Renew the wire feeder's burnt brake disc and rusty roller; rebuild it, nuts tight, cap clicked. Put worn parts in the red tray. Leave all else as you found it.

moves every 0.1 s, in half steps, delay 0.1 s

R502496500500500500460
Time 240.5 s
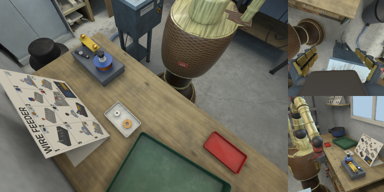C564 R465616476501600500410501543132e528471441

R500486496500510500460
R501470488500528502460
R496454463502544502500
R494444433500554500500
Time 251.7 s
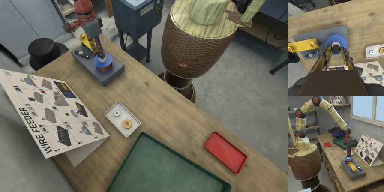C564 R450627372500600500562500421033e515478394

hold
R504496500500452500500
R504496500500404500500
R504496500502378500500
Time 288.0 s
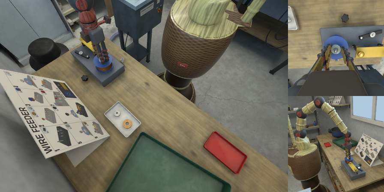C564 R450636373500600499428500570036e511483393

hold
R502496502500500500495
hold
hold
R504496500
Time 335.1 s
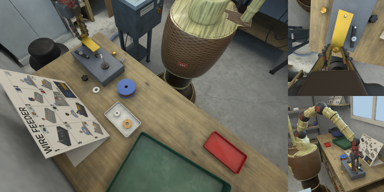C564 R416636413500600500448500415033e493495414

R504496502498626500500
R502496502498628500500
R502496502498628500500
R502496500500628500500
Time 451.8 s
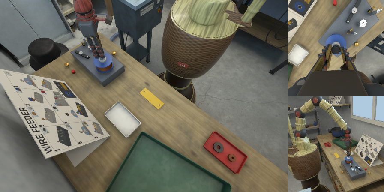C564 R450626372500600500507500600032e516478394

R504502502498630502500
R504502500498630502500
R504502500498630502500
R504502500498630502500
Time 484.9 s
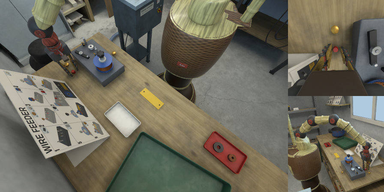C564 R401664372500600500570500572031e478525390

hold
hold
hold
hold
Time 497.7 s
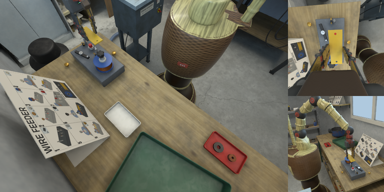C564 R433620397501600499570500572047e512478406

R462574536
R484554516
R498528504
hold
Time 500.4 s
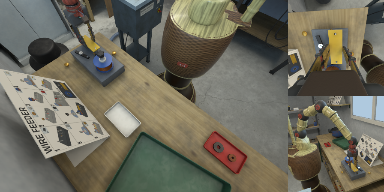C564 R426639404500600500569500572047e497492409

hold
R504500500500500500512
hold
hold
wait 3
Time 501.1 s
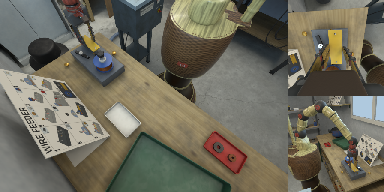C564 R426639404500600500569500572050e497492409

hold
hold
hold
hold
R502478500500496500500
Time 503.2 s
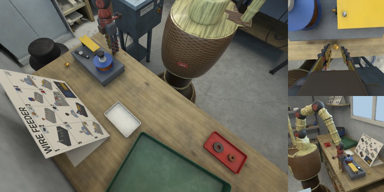C564 R456655408500600500428500569036e503492411

R500512500
R502526498
R504536498
R504532500500500500477
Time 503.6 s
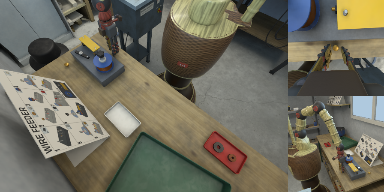C564 R456659408500600500428500570036e501494410

R502518502
R502506502
R502496500
hold
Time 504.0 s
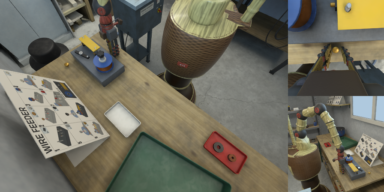C564 R456663408500600500428500570035e499498410

hold
hold
hold
hold
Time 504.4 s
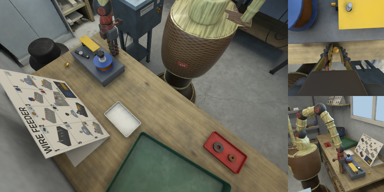C564 R456663408500600500428500570023e499498410

hold
hold
hold
R502482500500492500500
R502462500500484500500
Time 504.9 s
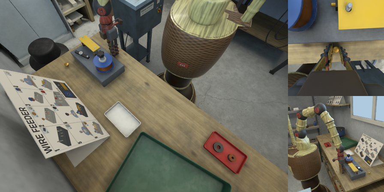C564 R456663408500600500428500570022e499498410

R498430498500470500500
R495408493500456500500
R482388484500444500500
R469384472500438498500
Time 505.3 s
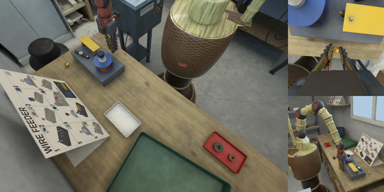C564 R456654407500600500419500558022e505489410

R451392456502436498500
R438408447500434498500
R434440442500436500500
R441474449500440500500
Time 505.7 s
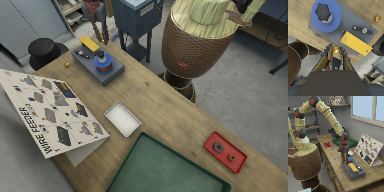C564 R447631399500600500401500513022e512480407

R462508463500448500500
R480522482498458502500
R495516493498474502500
R500504500
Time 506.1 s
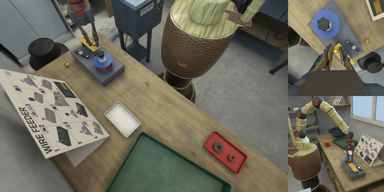C564 R437630391501600500403501476022e507483403

hold
hold
hold
R502498504
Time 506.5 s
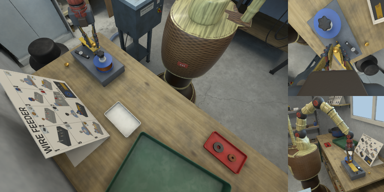C564 R437631391500600500404500472022e506484403

R501500510
R501500512
R499502512
R499502510
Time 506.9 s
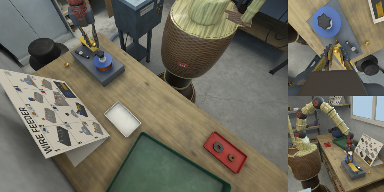C564 R437632392500600500404500472022e506484404

R501506506
R504508502
R504510502
R502508502
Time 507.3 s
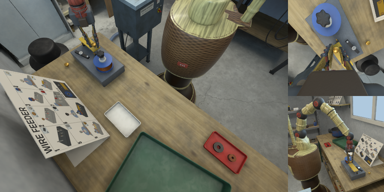C564 R436633394500600500404500472022e505485404

R502508502
hold
hold
R502496500
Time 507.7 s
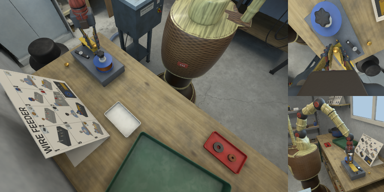C564 R436635394500600500404500472022e504486404

hold
hold
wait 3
R502496500500548502500
R502496500500598502500
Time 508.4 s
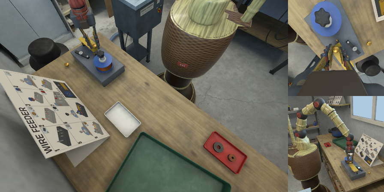C564 R436635394501600500404500472022e504486404

R502496502500624502500
R502496502500624502500
R502496502500624502500
R502496502500626504500
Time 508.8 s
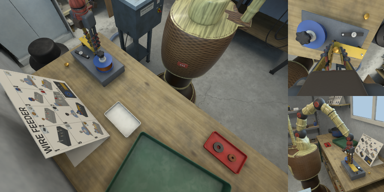C564 R436635394500600500416500554022e504486404

R502496502500626504500
R502496500498624504500
R502496500498624502500
R502496500498626502500
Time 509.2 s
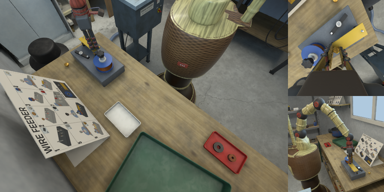C564 R436636394499600500487500599022e504486404

R502496500498626502500
R502496500498626502500
R502496500496624502500
R502496500496624502500
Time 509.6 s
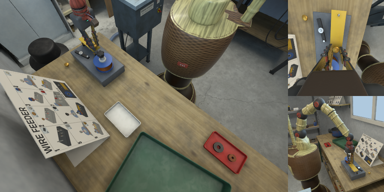C564 R436636394500600501568499573022e504486404

R502496500496626504500
R502496500498626504500
R502496500498626504500
R502496500498624502500
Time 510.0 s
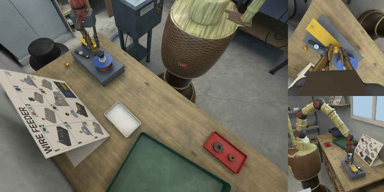C564 R437636394500600501600500495022e504486404

R502496500498626502500
R500496500498618502511
R500496500498582502500
R500496500500540502500
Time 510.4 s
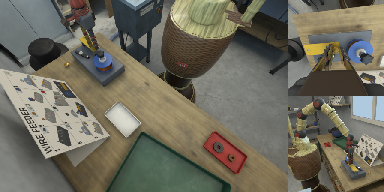C564 R437636394500600500570500428022e504486404

R500496500500512502500
hold
hold
hold
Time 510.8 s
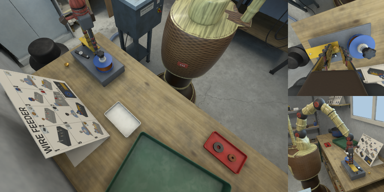C564 R436636394499600500556501417033e504486404

hold
hold
hold
R504496500500450500500
R504496500500402500500
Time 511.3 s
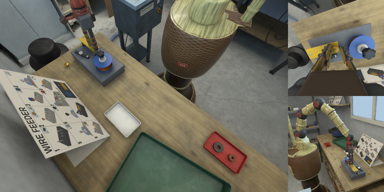C564 R436636394499600500556501417033e504486404

R504496502502374500500
R504498502502372500500
R502498500502372500500
R502496500502372498500
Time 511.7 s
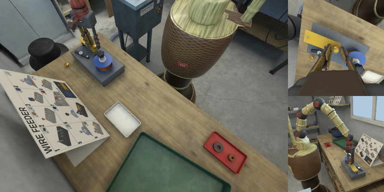C564 R437636394499600500598501479033e504486404

R502496502502372500500
R502496502500372500500
R504496502500372500500
R502496502502372500500
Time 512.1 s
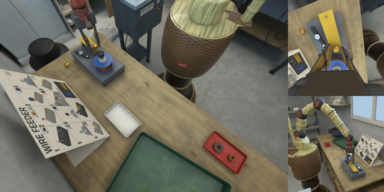C564 R437636394499600500578501563033e504486404

R502496502502372500500
R502496500502372500500
R502496500502372500500
R504498500502372500500
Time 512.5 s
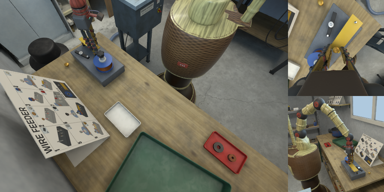C564 R436636394499600500500500600033e504486404

R502498500502372500500
R502496500502372500500
R502496500502372500500
R502496500502372500500
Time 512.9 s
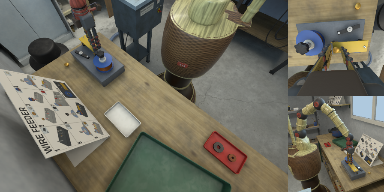C564 R436636394499600500422500562033e504486404

R502496500502372500500
R502496500502372500500
R504496500502372500500
R504496500502372500500
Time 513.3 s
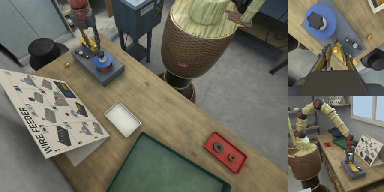C564 R436636394499600500402500478033e504486404

R502496500502372500500
R502496502500380500480
R502496502500418500500
R504496502500460500500
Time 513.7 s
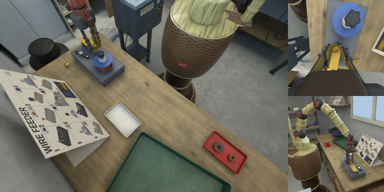C564 R436636394499600500446500416033e504486404

R504496500500488500500
hold
hold
R502498500500500500500
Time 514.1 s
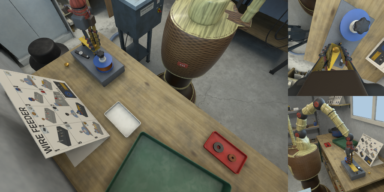C564 R436636394500600500471500404027e504486404

hold
hold
hold
R502498500500550500500
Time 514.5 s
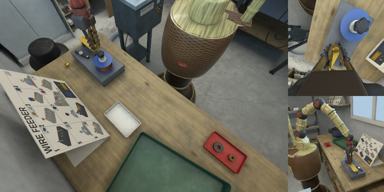C564 R436636394500600500471500404023e504486404

R502498500500600500500
R502498500498626500500
R502498500498628500500
R502498500498628502500
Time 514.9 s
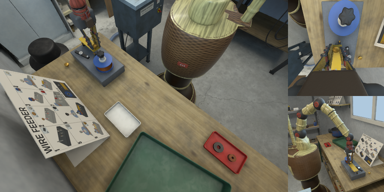C564 R436636394500600500426500433022e504486404

R502498500498628502500
R502498500498628502500
R502498500498628502500
R502498500498628502500
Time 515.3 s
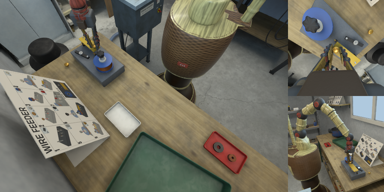C564 R436636394500600500401500516022e504486404

R502498500498628502500
R502498500498628502500
R502496500498628502500
R502496500498628502500
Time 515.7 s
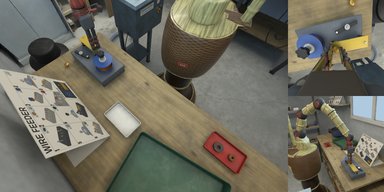C564 R436636394500600501450499587022e504486404

R502498500496628502500
R502498500496628502500
R502496500498630502500
R502496500498630502500
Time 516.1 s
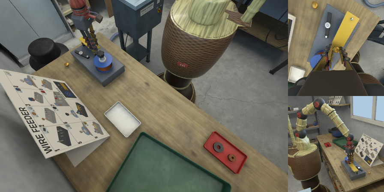C564 R437636394500600501536499593022e504487404

R502496500498628502500
R502496500498628504500
R502496500498628504500
R502496500498628504500
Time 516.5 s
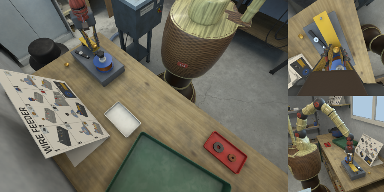C564 R437636394501600501595499530022e504487404

R502496500498628502500
R502496500498628502500
R502496500500620502511
R502496500500584502500
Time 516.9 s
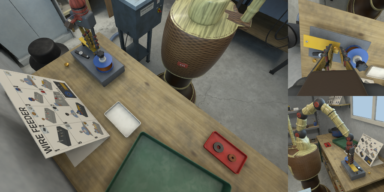C564 R436636394500600500583500445022e504487404

R502496500500542502500
hold
hold
hold
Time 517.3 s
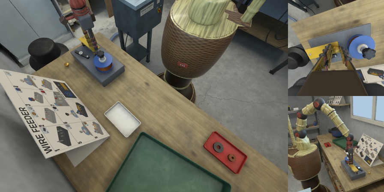C564 R436636394500600500555500417033e504486404

hold
hold
R504498502500450500500
R504498502500400500500
R504496500502374500500
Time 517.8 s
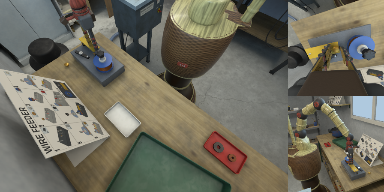C564 R436636394500600500564500423033e504486404

R502496500502374500500
R502496500502372500500
R502496502500372500500
R502496502500372500500
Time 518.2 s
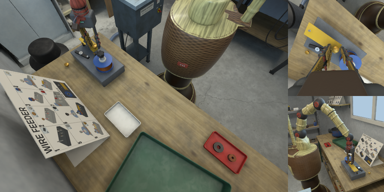C564 R437636394499600500600501501033e504486404

R502496502502372500500
R502496502502372500500
R502496500502372500500
R502496502502372500500
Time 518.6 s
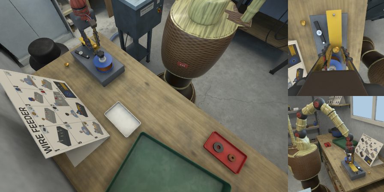C564 R436636394499600500570500571033e504486404

R504498502502372500500
R504496502502372500500
R502496500502372500500
R500496500502372500500
